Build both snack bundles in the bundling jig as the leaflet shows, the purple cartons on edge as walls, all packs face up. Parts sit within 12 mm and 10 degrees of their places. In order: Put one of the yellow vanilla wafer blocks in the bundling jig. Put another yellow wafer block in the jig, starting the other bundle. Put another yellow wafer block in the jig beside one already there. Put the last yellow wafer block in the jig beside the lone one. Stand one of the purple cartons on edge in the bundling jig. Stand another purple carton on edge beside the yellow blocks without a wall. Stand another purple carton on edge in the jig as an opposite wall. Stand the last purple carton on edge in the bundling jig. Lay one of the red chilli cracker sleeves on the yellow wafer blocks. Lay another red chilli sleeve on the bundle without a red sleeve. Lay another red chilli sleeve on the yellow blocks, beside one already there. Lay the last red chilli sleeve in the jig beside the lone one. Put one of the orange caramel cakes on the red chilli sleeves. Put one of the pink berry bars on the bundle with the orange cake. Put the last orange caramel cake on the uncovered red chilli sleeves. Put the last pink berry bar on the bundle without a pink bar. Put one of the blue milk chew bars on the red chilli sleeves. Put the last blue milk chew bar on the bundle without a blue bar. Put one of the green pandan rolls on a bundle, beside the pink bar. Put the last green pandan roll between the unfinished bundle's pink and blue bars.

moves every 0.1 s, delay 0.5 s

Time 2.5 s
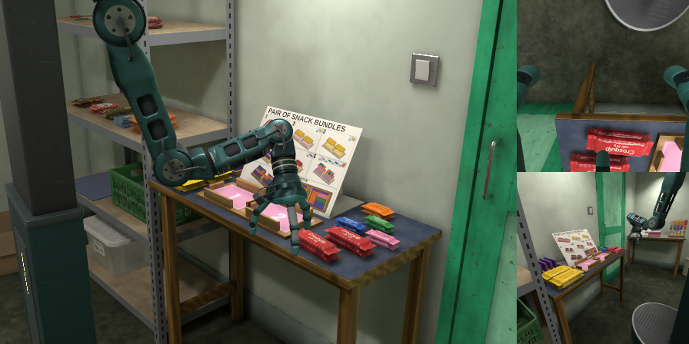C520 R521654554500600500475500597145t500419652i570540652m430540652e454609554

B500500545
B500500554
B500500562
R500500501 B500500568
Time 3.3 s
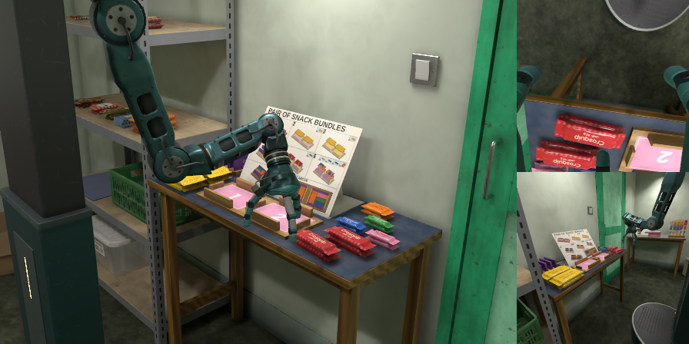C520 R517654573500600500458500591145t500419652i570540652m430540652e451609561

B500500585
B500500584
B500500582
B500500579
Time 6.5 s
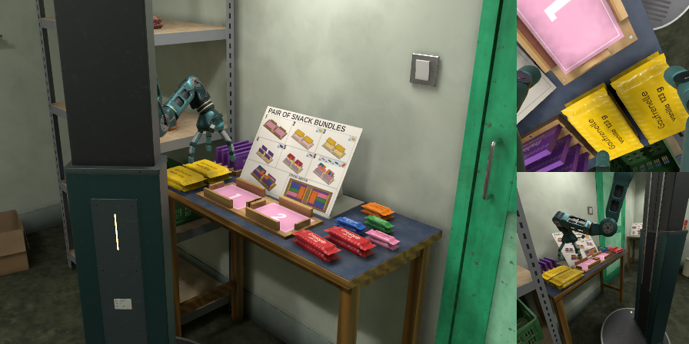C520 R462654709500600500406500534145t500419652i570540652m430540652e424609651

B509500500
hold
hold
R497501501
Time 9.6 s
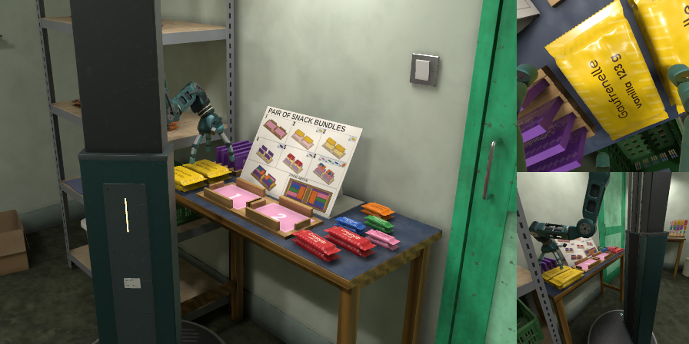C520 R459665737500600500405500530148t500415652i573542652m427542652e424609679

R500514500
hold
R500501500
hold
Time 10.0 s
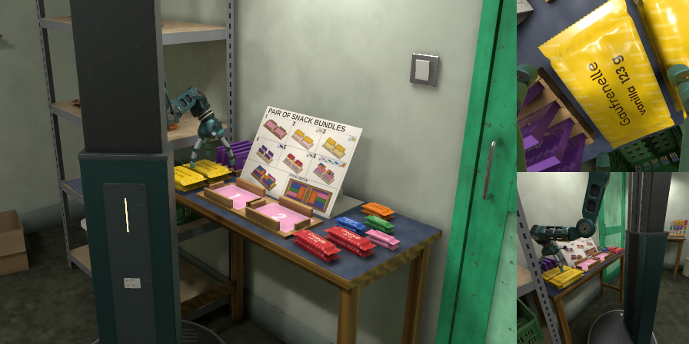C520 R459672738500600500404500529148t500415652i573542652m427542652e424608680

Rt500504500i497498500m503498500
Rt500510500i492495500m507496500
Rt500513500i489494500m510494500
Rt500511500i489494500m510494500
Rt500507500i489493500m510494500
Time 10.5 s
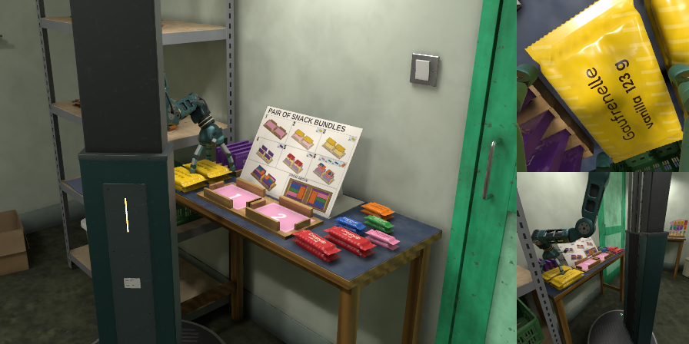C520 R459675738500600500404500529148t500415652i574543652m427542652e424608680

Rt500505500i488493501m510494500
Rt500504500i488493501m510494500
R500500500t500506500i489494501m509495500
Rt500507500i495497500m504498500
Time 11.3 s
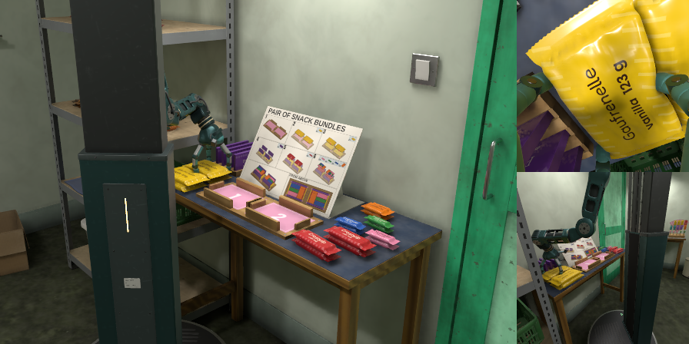C520 R459675738500600500404500530112t500434652i557533652m447531652e424608680

Rt500510501i480488500m518490499
Rt500511500i481489499m515491498
Rt500510499i483490498m512493498
Rt500506499i488493499m506496499
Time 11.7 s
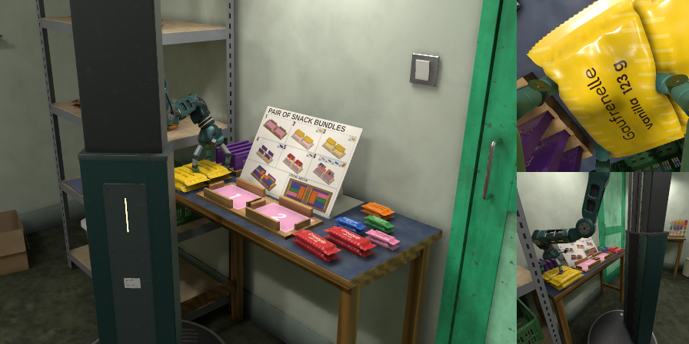C520 R459675738500600500404500529108t500439652i557533652m449530652e424608680

Rt500506499m505497500
Rm503498500
R500497501t500503500i493496499m502499500
R500492501i493496500
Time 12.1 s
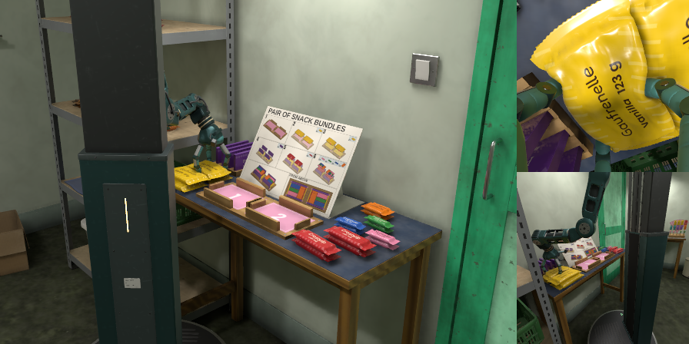C520 R459675737500600500404500529080t500448653i544526652m464521651e424608680

R500483500t500501500i494497500m501500500
R500477500
R500482500t500501500i495497499m500500501
R500491500i496498499
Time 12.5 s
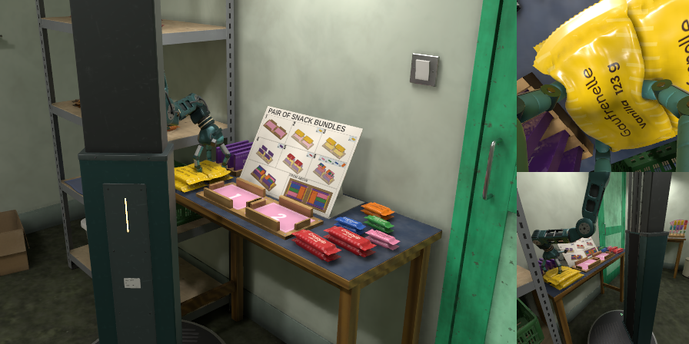C520 R459675738500600500404500530076t500451652i543525652m465520652e424608680

hold
Rt500501500
Ri497498500m501499499
hold
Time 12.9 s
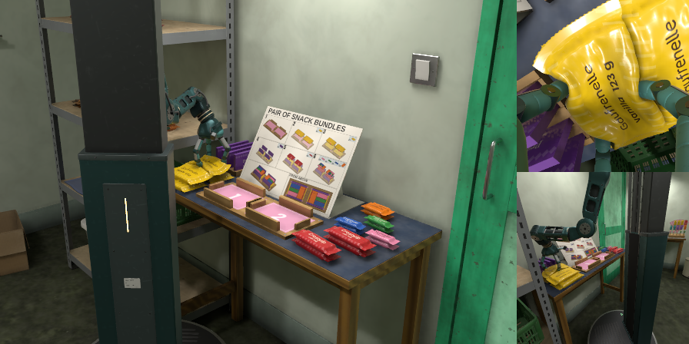C520 R459668738500600500404500530077t500450652i542524653m464521652e424609679

Rt500501500
hold
hold
hold
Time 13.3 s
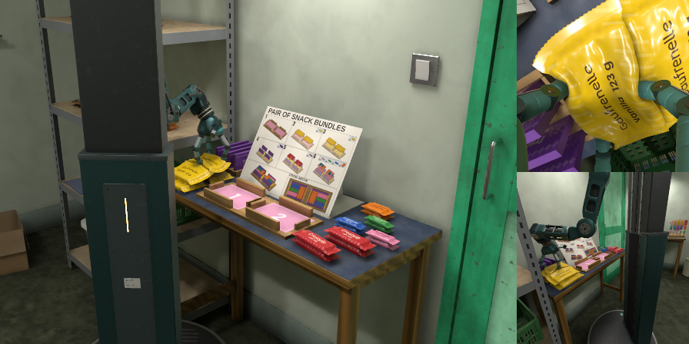C520 R459667738500600500404500530077t500450652i542524653m463521653e424609679

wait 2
R504496492
R509492482
R516492467
R521494455
R524496446
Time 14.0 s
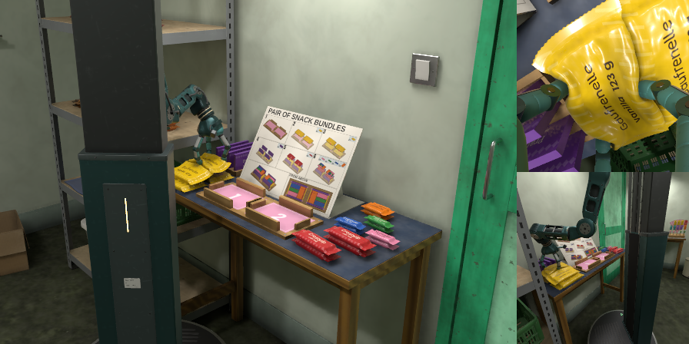C520 R459667738500600500404500530078t500450652i543525653m463521652e424609679

R525497444
R526498444
R526498444
R526499446
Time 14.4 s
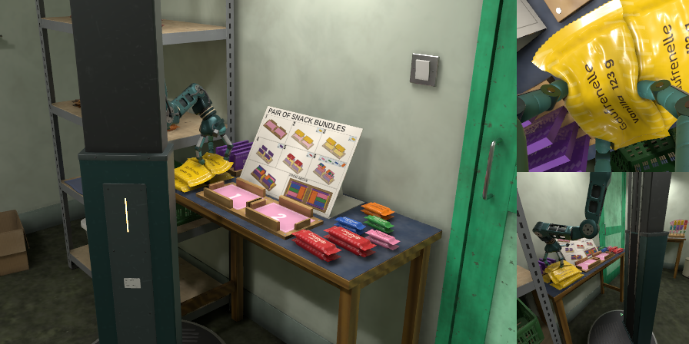C520 R464665728500600500404500530078t500450652i542524653m463521652e423611670

R524501449500499499500t500497500i504503499m490506500
R519501459t500493500i510506499m485509500
R513500471499499499500i511506499m484509499
R508499485i509505499
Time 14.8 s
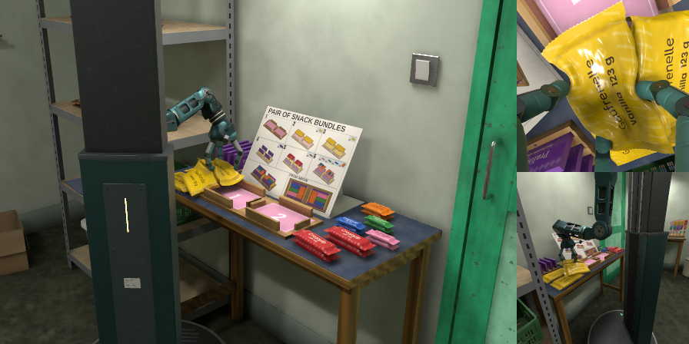C520 R473664708499600501405499530077t500450652i542524653m463521652e420612659

R503500495m499500500
Ri502501500m503498501
Ri498499501m505497501
Ri497498501m504497501
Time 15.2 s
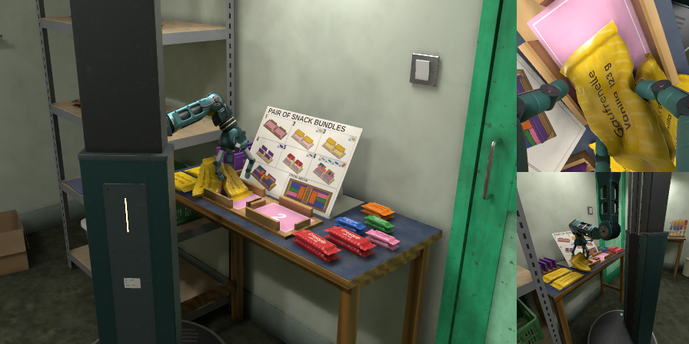C520 R484664687500600501404499529091t500446653i546527652m452527653e414612653

Rm504498500
Ri498499500
hold
hold
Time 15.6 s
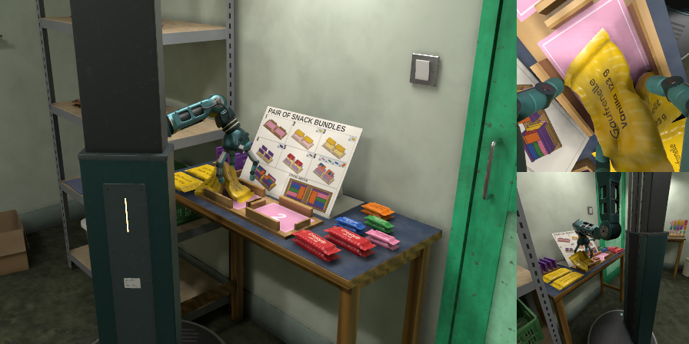C520 R485664684500600501404500529101t500444652i552530652m449530652e414612652

hold
R503507499
R505515498
R504520498
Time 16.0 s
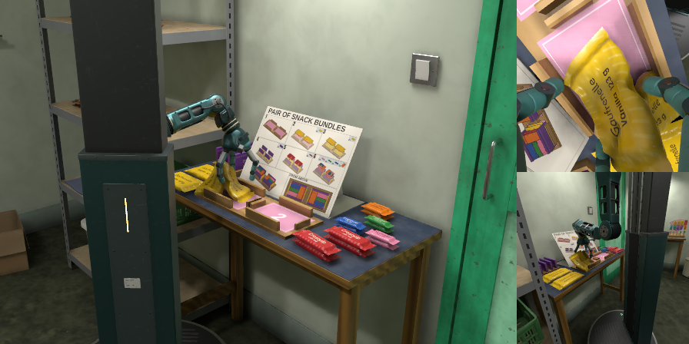C520 R485664684500600500404500529096t500444652i549529652m452528653e414612652

R502521499
R500521500m501500500
R500519500
R500512500
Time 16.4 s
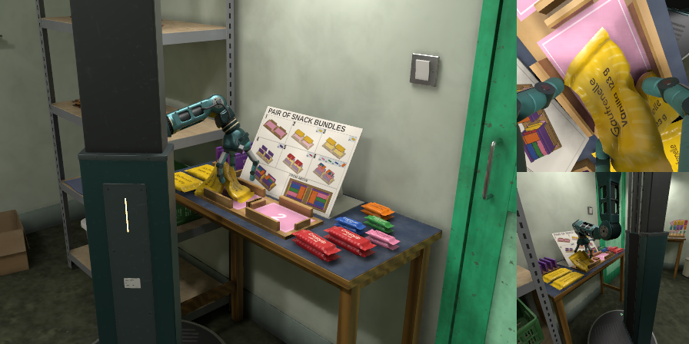C520 R485665684500600500404500529096t500444652i549528652m452528653e414612653

hold
R499501499m501500500
hold
Rm500500499
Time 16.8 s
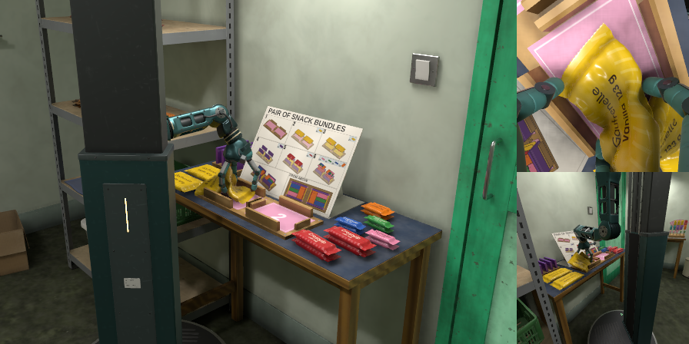C520 R487674684500600501404500529096t500444652i549528652m452528652e414612653

Rm501500500
Rm500500501
Rm500500501
hold
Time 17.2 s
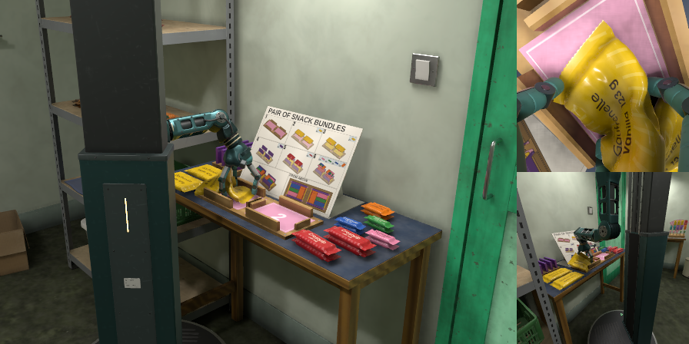C520 R487676684500600501404500529096t500444652i549528652m452528652e414612653

hold
hold
Rm502499500
hold
hold
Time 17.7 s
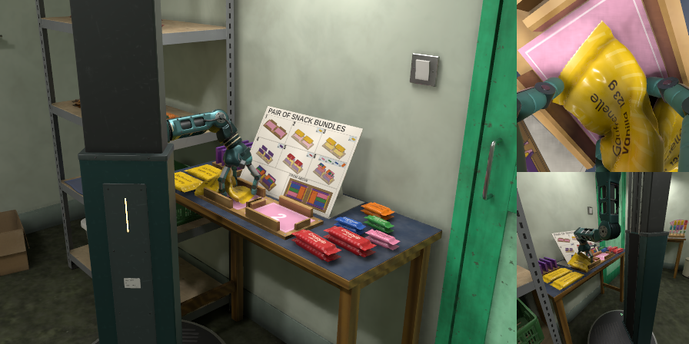C520 R486676684500600501404500529096t500444652i549528652m452528652e414612653

hold
hold
hold
hold
hold
hold
hold
hold
hold
Rm502499499
hold
hold
Rm501499500
hold
hold
Rm501500501
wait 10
Rm501500500
hold
hold
hold
hold
hold
hold
Rm500500501
Rm500500501
Rm501500500
hold
hold
R500499500t500494500i505503500m495503500
Rt500488500i510506500m488507499
R500498500t500487500i511506500m485509499
R500497500m487508499
R500492500m493504499
R500487500m501499500
R500484500m504498501
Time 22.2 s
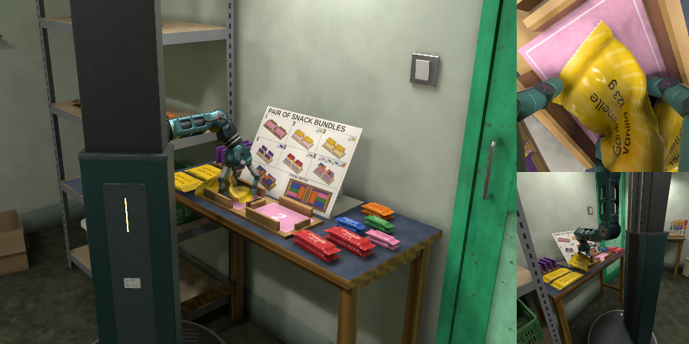C520 R486676684500600500404500529098t500443653i550529652m450529653e414612653

R500483500m504498501
R500483500
R500483500m502499500
R500484500
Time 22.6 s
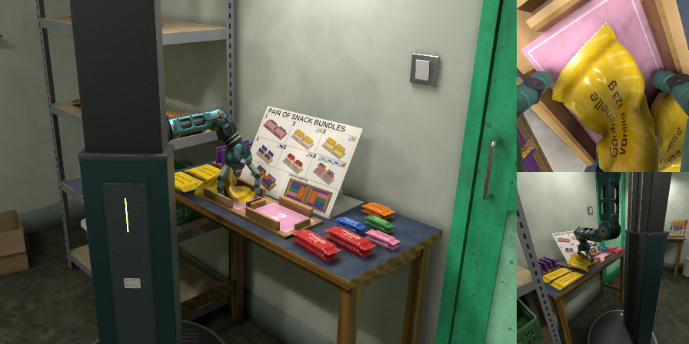C520 R487674684500600500404500529127t500430653i560535653m435538652e414612653

R500484500
R500484500
R500483500
R500483500
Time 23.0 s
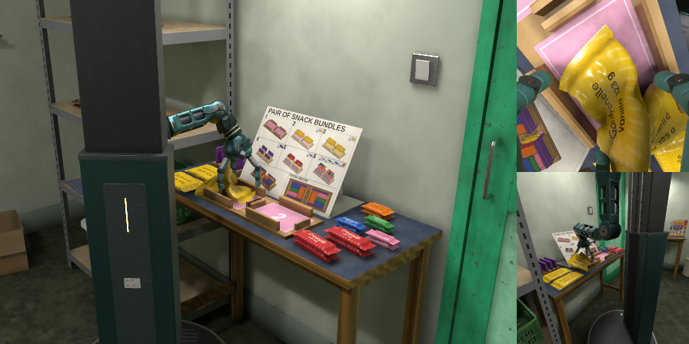C520 R486667684500600500404500529124t500430653i560535652m438536653e414612653

R500485500
R500491500
Rm499500500
hold
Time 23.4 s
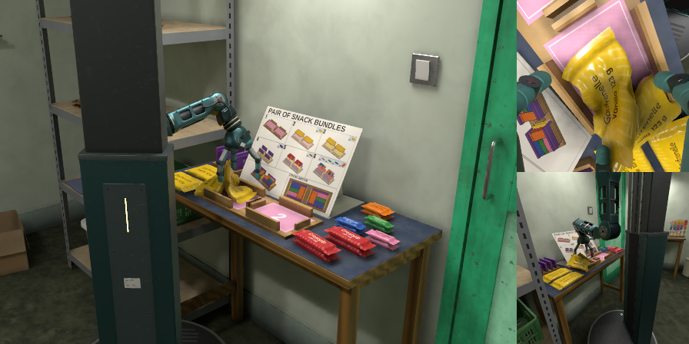C520 R486660684500600501404500529123t500430653i560535652m440535652e415612653

hold
hold
hold
hold
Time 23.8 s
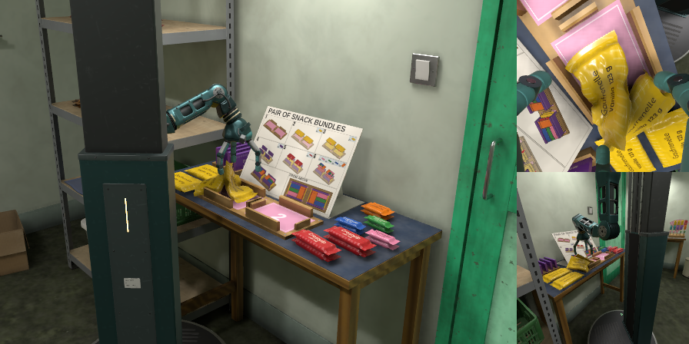C520 R486655684500600500404500529123t500430653i560535652m440535652e415612654

hold
hold
hold
hold
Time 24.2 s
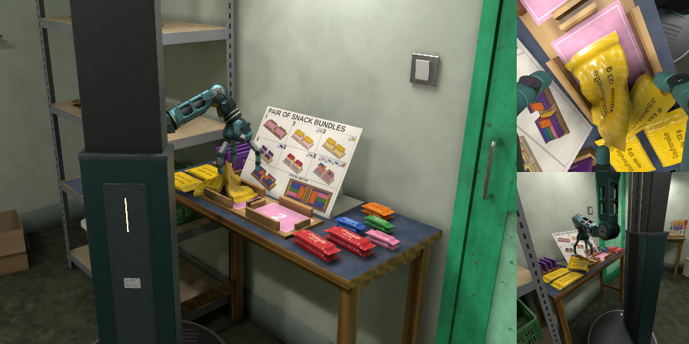C520 R486655684500600500404500529123t500430653i560535652m439535653e415612654

hold
hold
hold
hold
hold
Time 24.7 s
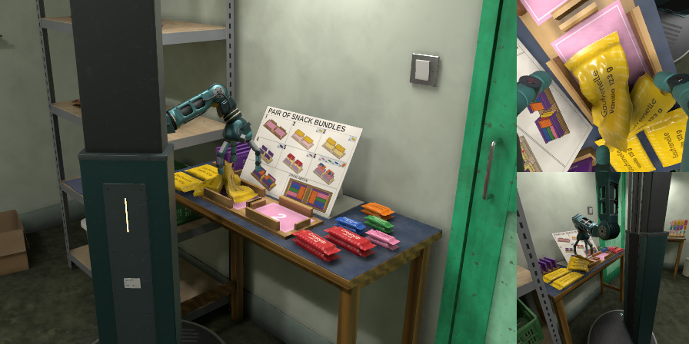C520 R486655684500600500404500529123t500430653i560535652m439535653e415612654

hold
R501501500t500503500i498499500m502499500
R501502500t500509500i493496500m507496500
R501503499t500512500i490494500m510494500
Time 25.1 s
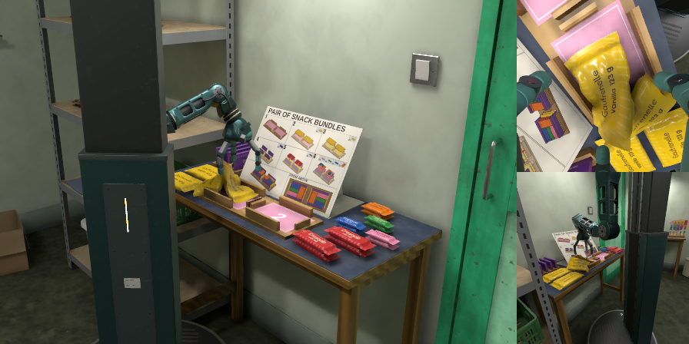C520 R486655684500600500404500529123t500430653i560535652m439535653e415612654

R501504499i490494500m510494500
R501504499t500506500i490494500m510494500
R501504499t500504500i490494500m510494500
R502504499t500504500i490494500m510494500
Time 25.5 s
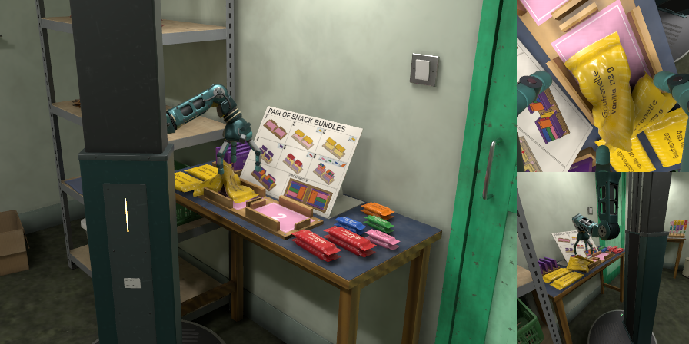C520 R487656684500600500404500529118t500433653i558534652m441534653e416612654

R502504499t500506500i490494500m510494500
R501503500t500508500i490494500m510494500
R501503500t500510500i490494500m510494500
R501504499t500512500i490494500m510494500
